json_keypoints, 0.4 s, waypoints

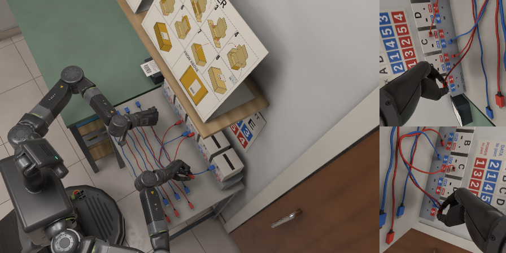R 577 -183 126, 59 -58 -56, 70 71 0, 1, tips 15 36 125, 16 59 126, 7 45 65, -10 42 58, -22 41 52. L 581 157 126, 54 63 -56, -75 66 0, 1, tips 15 -35 124, 16 -59 126, 7 -44 64, -10 -42 57, -22 -41 52. Base. Camera 269 -489 1544, 27 32 -91, 86 -50 8
{"right": {"points": [505.6, -113.4, 192.4, 569.1, -191.0, 125.5, 584.1, -175.7, 125.5], "thumb": [14.9, 35.7, 124.5], "index": [16.2, 59.2, 126.2], "middle": [6.8, 44.9, 64.9], "ring": [-10.2, 42.5, 58.1], "little": [-21.7, 41.4, 52.3]}, "left": {"points": [515.5, 82.0, 193.2, 572.9, 164.2, 126.5, 588.8, 150.4, 126.5], "thumb": [14.8, -35.3, 124.4], "index": [15.6, -58.7, 126.0], "middle": [6.7, -44.3, 64.2], "ring": [-10.3, -41.5, 57.4], "little": [-21.6, -41.0, 52.0]}, "base": [0.0, 0.0, 0.000]}

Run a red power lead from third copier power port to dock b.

{"right": {"points": [471.9, -81.2, 197.3, 560.2, -128.1, 130.1, 567.8, -109.6, 130.1], "thumb": [15.8, 46.6, 121.6], "index": [17.1, 47.6, 122.1], "middle": [6.8, 44.9, 63.9], "ring": [-10.3, 42.5, 56.7], "little": [-21.4, 41.4, 52.3]}, "left": {"points": [486.4, 78.9, 204.4, 568.5, 135.8, 137.2, 578.2, 118.3, 137.3], "thumb": [15.9, -43.7, 122.0], "index": [16.7, -49.9, 123.2], "middle": [6.6, -44.2, 64.5], "ring": [-10.0, -41.3, 57.2], "little": [-20.9, -40.2, 52.6]}, "base": [0.1, 0.0, 0.000]}
